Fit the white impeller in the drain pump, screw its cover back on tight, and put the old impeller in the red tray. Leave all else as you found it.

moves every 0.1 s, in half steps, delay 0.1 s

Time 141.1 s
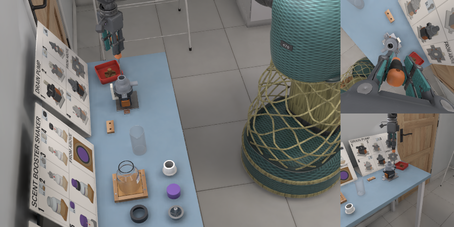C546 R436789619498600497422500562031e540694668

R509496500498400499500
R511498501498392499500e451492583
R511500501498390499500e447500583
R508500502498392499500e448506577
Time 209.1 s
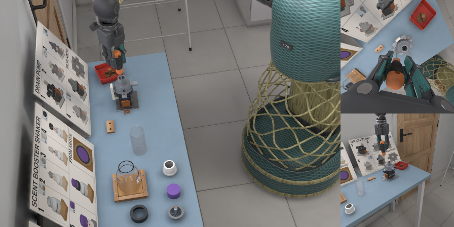C546 R438790601498600502565500576031e486725710

R499498488498396499500e478532504
R499500488497396501500e479532503
R504500488500396500500e481530502
R506498488500394500500e484528501
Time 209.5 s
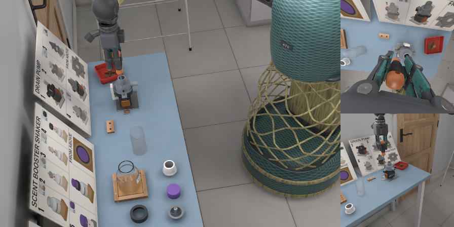C546 R437790598498600499482500598031e480734711

R508500488498404499500e486524502
R508500493498420499500e487522503
R506500496500440500500e490516502
R506502496500460500500
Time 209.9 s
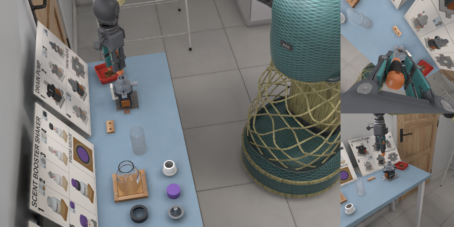C546 R438790596499600498428500569031e478737711

R504504497500478500500
hold
R500500500
R503500499
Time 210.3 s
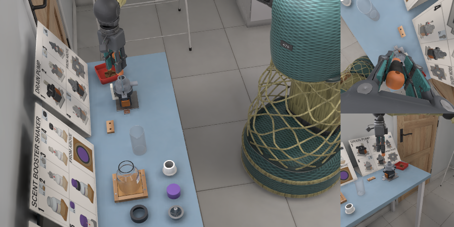C546 R439791596499600498416500554031e477739711

hold
hold
hold
R502502501
R503506499
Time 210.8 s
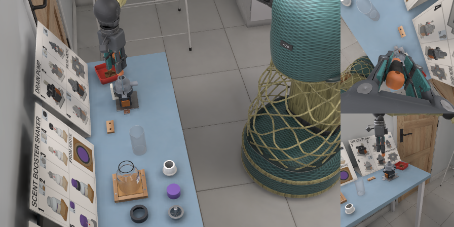C546 R439791596499600498416500554031e477739711

R501508498
R500508500500504500500
R499506502500522500500
R498502504500546500500
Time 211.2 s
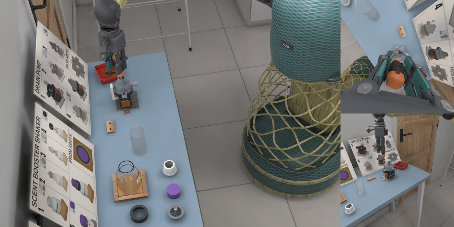C546 R439793596499600498417500555031e476739711

R496502504500570500500e508486502
R495502506500588500500
R495502509500594500500
R497502510502594501500e515478497
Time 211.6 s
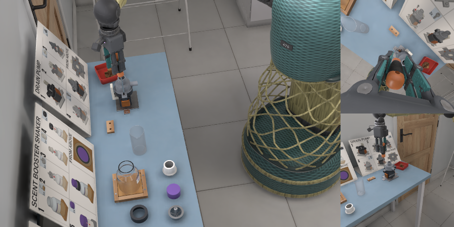C546 R438793597498600498453501588031e478736712

R500502509503594499500e516478495
R499502511503594499500e517474493
R502502510503586499500e516474495
R504502509503574499500e516478495
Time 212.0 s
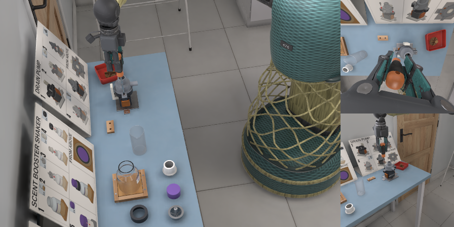C546 R437793599498600500523501597031e482730712

R505502507503558499500e514482494
R504502504503542499500e511486492
R504502502503524499500
R502502501503512499500
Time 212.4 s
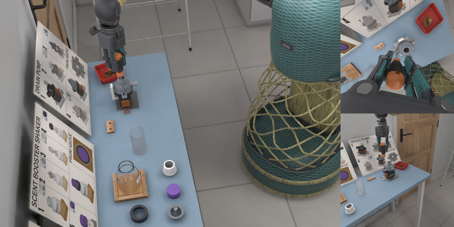C546 R438793601498600500564501577031e485726711

hold
hold
R503502504501532498500
R504504504501564498500
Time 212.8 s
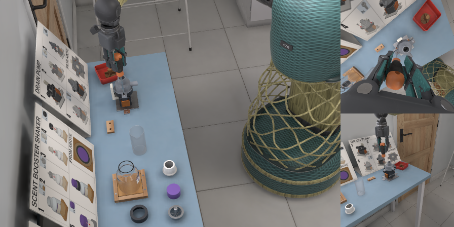C546 R438793601498600500568501573031e485725711

R507504504503574499500e515480488
R508504502504574497500
R505504503502568496500
R505502503501556498500
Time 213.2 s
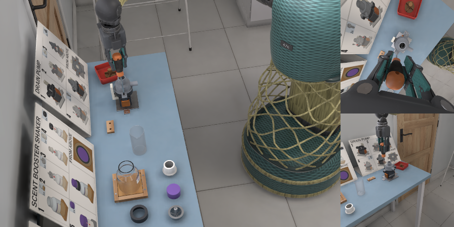C546 R439793602499600501595501530031e489721710

R506502501503534499500
hold
hold
hold
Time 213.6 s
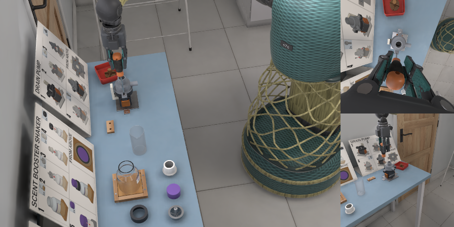C546 R440793602499600501600501504031e492718708

R498502499501492498500
R498498499498484499500
R500492500498488499500
R503482499500494500500
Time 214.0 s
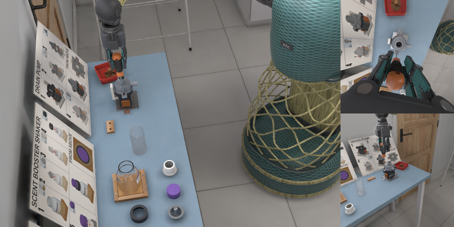C546 R440793602500600501600500510031e491718709

R521464490509496500500e512488481
R545456478519496503500e523482455
R574482459538494506500e534482410
R598518444552492508500e549484363
